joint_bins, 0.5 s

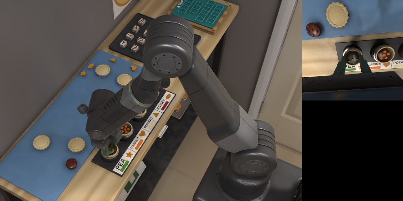R joints -22 40 102 0 38 23, 474 97 49, 0 0 -100, -1 -100 0, 35. Torso joints 508. Base. Camera 13 663 1226, 29 -54 -79, -88 -48 0

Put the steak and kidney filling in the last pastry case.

128 126 127 128 131 128 108 128 128 128 128
